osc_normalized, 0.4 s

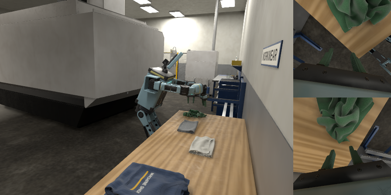R 565 70 938, 16 10 -98, -49 87 1, 45. L 385 201 924, 1 1 -100, -87 -49 -2, 55. Base. Camera 789 -2112 1449, -39 90 -20, 91 40 2

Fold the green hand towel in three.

[0.044, 0.155, -0.175, 0.007, -0.036, 0.244, 0.19, -0.006, 0.005, -0.064, 0.001, 0.000, 0.083, 0.00, 0.000, 0.000, 0.000]
